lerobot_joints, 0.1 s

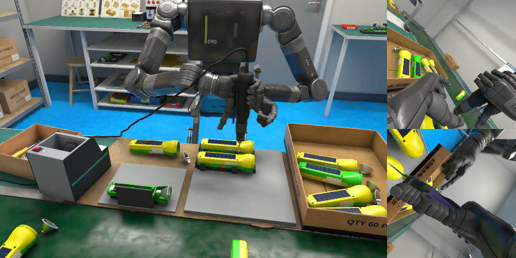R joints 52 16 -47 89 -83 42 41, 544 117 1000, 72 69 -7, -69 72 -11, 13, tips 122 5 24, 20 34 83, 5 31 82, -13 28 80, -23 30 83. L joints 11 34 -54 127 123 70 -15, 443 117 914, 85 -52 -5, -52 -85 0, 55, tips 14 1 125, 15 -94 125, 6 -44 74, -10 -40 66, -21 -39 60. Torso joints 267. Camera 1252 2 1322, -86 -9 -50, -10 99 1
{"right_j1.pos": 51.7, "right_j2.pos": 15.6, "right_j3.pos": -47.2, "right_j4.pos": 89.3, "right_j5.pos": -83.3, "right_j6.pos": 41.8, "right_j7.pos": 41.0, "right_grip.pos": 13, "right_thumb_x.pos": 122.3, "right_thumb_y.pos": 4.7, "right_thumb_z.pos": 24.4, "right_index_x.pos": 19.5, "right_index_y.pos": 33.9, "right_index_z.pos": 83.5, "right_middle_x.pos": 5.5, "right_middle_y.pos": 30.6, "right_middle_z.pos": 82.2, "right_ring_x.pos": -13.3, "right_ring_y.pos": 28.3, "right_ring_z.pos": 80.1, "right_little_x.pos": -23.3, "right_little_y.pos": 30.0, "right_little_z.pos": 82.7, "left_j1.pos": 10.9, "left_j2.pos": 33.5, "left_j3.pos": -53.8, "left_j4.pos": 127.0, "left_j5.pos": 123.2, "left_j6.pos": 69.5, "left_j7.pos": -15.4, "left_grip.pos": 57, "left_thumb_x.pos": 14.5, "left_thumb_y.pos": 0.5, "left_thumb_z.pos": 124.7, "left_index_x.pos": 14.7, "left_index_y.pos": -94.4, "left_index_z.pos": 124.9, "left_middle_x.pos": 6.4, "left_middle_y.pos": -43.8, "left_middle_z.pos": 74.0, "left_ring_x.pos": -9.9, "left_ring_y.pos": -40.1, "left_ring_z.pos": 66.3, "left_little_x.pos": -21.1, "left_little_y.pos": -39.0, "left_little_z.pos": 59.5, "t1.pos": 266.7}

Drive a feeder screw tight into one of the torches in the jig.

{"right_j1.pos": 52.5, "right_j2.pos": 15.8, "right_j3.pos": -47.7, "right_j4.pos": 89.2, "right_j5.pos": -83.9, "right_j6.pos": 42.1, "right_j7.pos": 42.3, "right_grip.pos": 12, "right_thumb_x.pos": 122.3, "right_thumb_y.pos": 4.6, "right_thumb_z.pos": 24.5, "right_index_x.pos": 19.4, "right_index_y.pos": 31.9, "right_index_z.pos": 77.1, "right_middle_x.pos": 5.3, "right_middle_y.pos": 29.8, "right_middle_z.pos": 77.0, "right_ring_x.pos": -14.1, "right_ring_y.pos": 28.4, "right_ring_z.pos": 75.1, "right_little_x.pos": -23.7, "right_little_y.pos": 27.9, "right_little_z.pos": 78.1, "left_j1.pos": 10.9, "left_j2.pos": 33.5, "left_j3.pos": -53.8, "left_j4.pos": 127.0, "left_j5.pos": 123.2, "left_j6.pos": 69.5, "left_j7.pos": -15.3, "left_grip.pos": 57, "left_thumb_x.pos": 14.5, "left_thumb_y.pos": 1.2, "left_thumb_z.pos": 124.2, "left_index_x.pos": 14.7, "left_index_y.pos": -94.4, "left_index_z.pos": 124.9, "left_middle_x.pos": 6.4, "left_middle_y.pos": -43.5, "left_middle_z.pos": 73.7, "left_ring_x.pos": -10.0, "left_ring_y.pos": -40.3, "left_ring_z.pos": 65.4, "left_little_x.pos": -20.8, "left_little_y.pos": -39.0, "left_little_z.pos": 59.6, "t1.pos": 266.9}
